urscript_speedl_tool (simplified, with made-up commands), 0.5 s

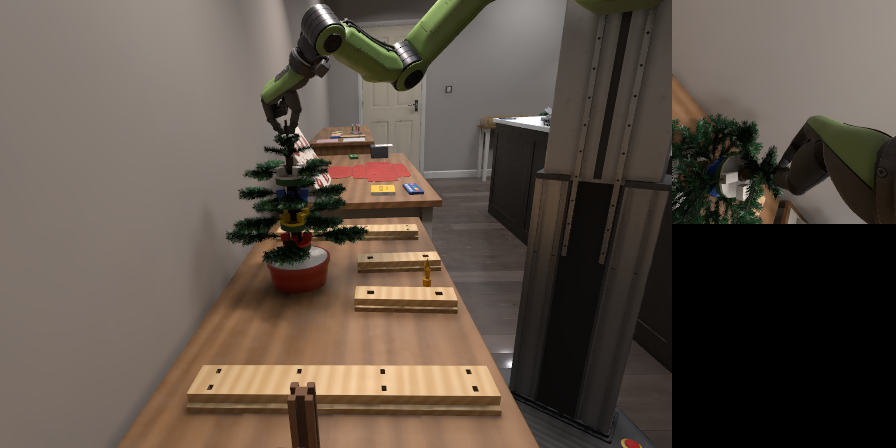R -116 62 856, 4 88 47, -100 2 4, 1, tips 15 36 124, 16 57 125, 6 45 62, -10 43 56. Base. Camera 1170, -2 32 95, 100 5 0

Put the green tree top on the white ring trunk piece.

speedl(in_tool([0.008, 0.002, 0.018, 0.00, 0.01, -0.01]), a=5)
rq_move(254)
set_thumb([0.000, 0.000, 0.000])
set_index([0.000, 0.000, 0.000])
set_middle([0.000, 0.000, 0.000])
set_ring([0.000, 0.000, 0.000])
set_base([0.000, 0.000, 0.000])
